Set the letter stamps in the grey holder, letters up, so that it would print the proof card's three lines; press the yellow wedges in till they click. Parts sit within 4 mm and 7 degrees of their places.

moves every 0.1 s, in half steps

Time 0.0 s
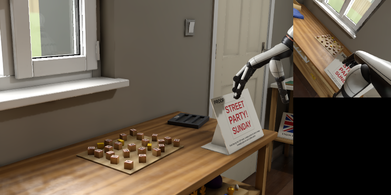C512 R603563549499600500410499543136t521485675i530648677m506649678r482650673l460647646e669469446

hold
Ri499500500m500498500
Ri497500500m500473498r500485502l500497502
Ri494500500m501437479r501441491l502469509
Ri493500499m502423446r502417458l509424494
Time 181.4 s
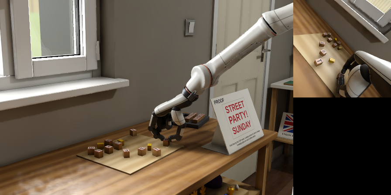C512 R521611564500600500408500539004t524548654i526583657m509564589r486561580l469560572e627487513

hold
Rt501510496i501491495
Rt501504498i501496498
Rt500499500i500501500
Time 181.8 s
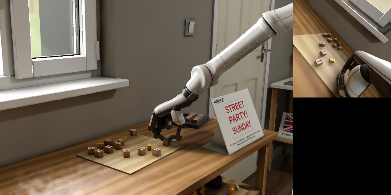C512 R521611564500600500408500539004t524548655i525583657m509564589r486561580l469560572e627487513

hold
Rt500498500i500503500
Rt500498500i500504500m500499503r500499502l500499502
Rm500499508r500496505l501497504
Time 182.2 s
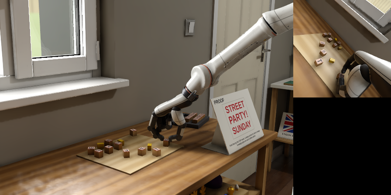C512 R521611564500600500408500538007t524547654i526586657m509563589r486561580l469559573e627487513

Ri499501500m500499508r500497509l501497508
Rm500500509r500500506l501499505
R501492501500498500500m500500508r500500504l500500503
R501486501500492500500m500500503r500500503l500500502
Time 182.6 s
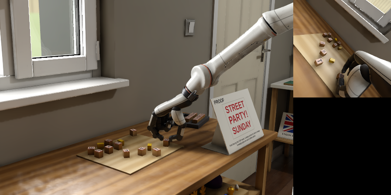C512 R521610564500600500407500538008t524546654i525587657m509562601r486558588l469557580e627487513

R503486500500484500500m499500503l500500502
R503490500500474500500i500501500m499500503r500500503l501500502
R500492500499466501500t500497500i500503500r500500503l501500502
R497490500497458500500m500500502
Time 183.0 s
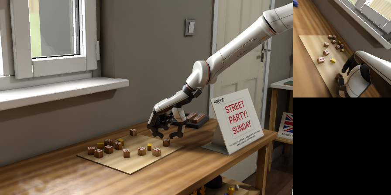C512 R521608564500600501402500520009t524545654i525589657m509562604r486558592l469557582e627487515

R497488500497452500500r500499502l500499502
R499488501497448500500
R500488500497446500500
R497490500497444500500l501500501
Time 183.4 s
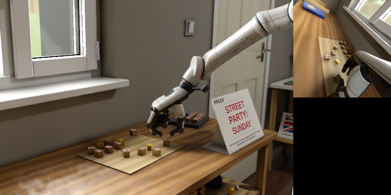C512 R520606564500600501402500481012t524543654i525590657m509562605r486557594l469555584e623490520

R499492499497444500500
R500494500499446499500
R500494500499446499500
R501494501497444497500
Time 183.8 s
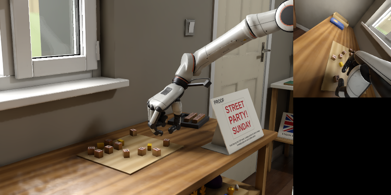C512 R520604564499600502418500442012t524543654i525590657m509562605r486557594l470556585e616495527

R501498501497444497500
R500504503497444497500
R501508501497448497500
R501510501497456497500
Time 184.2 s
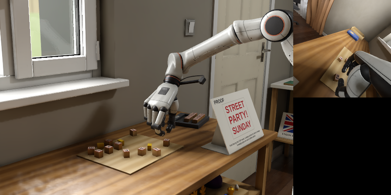C512 R519604564499600501449500414012t524543654i525590657m509562605r486557594l470556585e608503534

R503510500498468496500
R503510500500480497500
R501510499499490499500
hold
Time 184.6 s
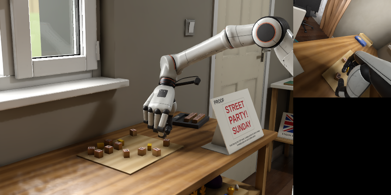C512 R520607564499600500465500406012t524543654i525590657m509562605r486557594l470556585e603508537

hold
R503498500
hold
R503502500501500499500
R506510494
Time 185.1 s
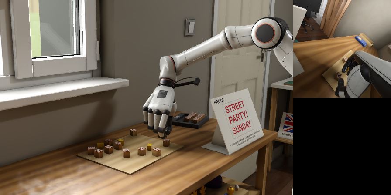C512 R520607564500600500465500406012t524543654i525590657m509562605r486557594l470556585e603508537

R505516491
R504514496
R501510499500502500500
hold
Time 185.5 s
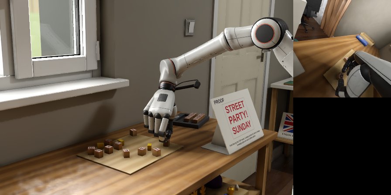C512 R520610563501600500464501407012t524543654i525590657m509562605r486557594l470556585e602508537

R503500500500500500500
Rt500501500i500498500
Rt500505500i500495500
Ri500495500
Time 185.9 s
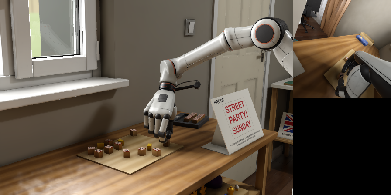C512 R520611563501600500464501407011t524543654i525589657m509562605r486557594l470556585e602508537

Rt500504500i500494499
Rt500502500i500495499
Rt501501499i501496498r500500499l500500499
Rt501506497i501493496m500500496r500500496l500500496
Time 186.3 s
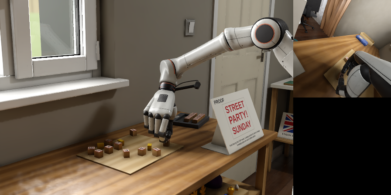C512 R520611563501600500464501407006t524546655i525586657m509562605r486557594l470556585e602508537

Rt501510495i502489494l501500496
Rt501511495m500500495r500500496l501501496
R501492499t501513495i502488495m500500495r500500496l501501496
R501482499r500500496
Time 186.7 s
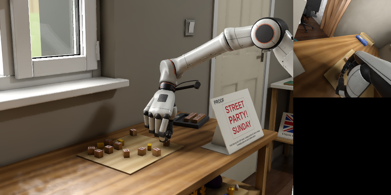C512 R520610563501600500464501407006t525546655i525585657m509562599r486557589l470557579e603508537

R501468499t501513494m500500496r500501496l500501497
R500456500m500500496r500501496l500501497
R500464500
Rm500500496r499501496l500501497
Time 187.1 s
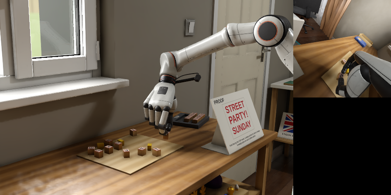C512 R520603563500600500464501407006t525546655i525585657m509562594r487557584l470558575e604506535

hold
Rm500501497r499501497l500501498
R503498500m500502498r500502498l500501498
R504494507500504500500
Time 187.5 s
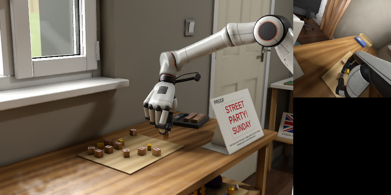C512 R520603563501600500464501407007t525546655i525585657m509563590r486559580l469559573e604506535

R508488521500508500500
R514486541501516499500m500500499r499502499
R519488562501526499500
R526490583503536500500
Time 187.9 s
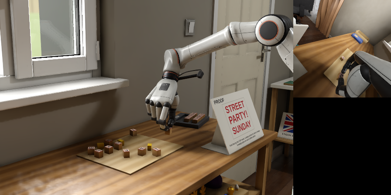C512 R523601571502600501453501412007t525546655i525585657m509564589r486561579l469560572e607506538

R532494600504542498500
R532496605504548498500
R531498607504552498500
R534498607506552497500
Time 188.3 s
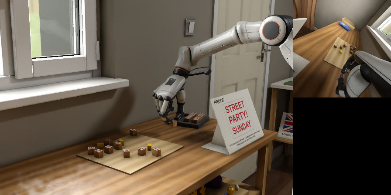C512 R530600594504600501425504434007t525546655i525585657m509564589r485561579l469560572e613506544

R534498607506554497500
R532498605506556497500
R534500607506556497500
R534498609504556496500
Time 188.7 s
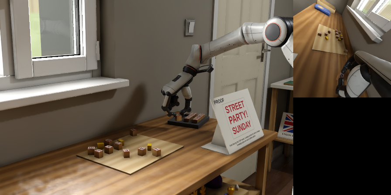C512 R537600618508600499405508471007t525546655i525585657m509564589r485561579l469560572e617508550

R534498607504554496500
R534498607504554496500
R533498608506554497500
R533498608506550497500
